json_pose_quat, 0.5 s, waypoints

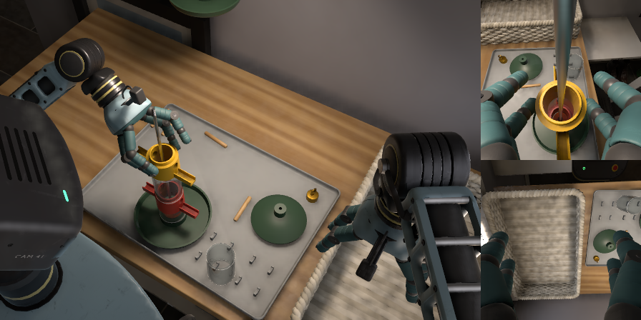R 338 -307 349, 0 0 -100, 0 100 0, 112, tips 19 -66 131, 19 66 131, -19 66 131, -19 -66 131. L 380 97 240, -5 -79 -61, -100 6 0, 71, tips 19 44 131, 19 -44 131, -19 -35 132, -19 36 132. Base. Camera -5 -303 970, 50 31 -81, 54 -84 1
{"right": {"position": [0.338, -0.307, 0.349], "rotation": [0.001, 0.000, -1.000, -0.001], "gripper": 0.112, "thumb": [0.019, -0.066, 0.131], "index": [0.019, 0.066, 0.131], "middle": [-0.019, 0.066, 0.131], "ring": [-0.019, -0.066, 0.131]}, "left": {"position": [0.380, 0.097, 0.240], "rotation": [0.320, 0.615, -0.655, 0.301], "gripper": 0.071, "thumb": [0.019, 0.044, 0.131], "index": [0.019, -0.044, 0.131], "middle": [-0.019, -0.035, 0.132], "ring": [-0.019, 0.036, 0.132]}, "base": [0.000, 0.000, 0.000]}

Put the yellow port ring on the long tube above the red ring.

{"right": {"position": [0.338, -0.307, 0.348]}, "left": {"position": [0.380, 0.098, 0.233], "rotation": [0.321, 0.614, -0.655, 0.300], "gripper": 0.072, "middle": [-0.019, -0.019, 0.129], "ring": [-0.019, 0.020, 0.129]}}
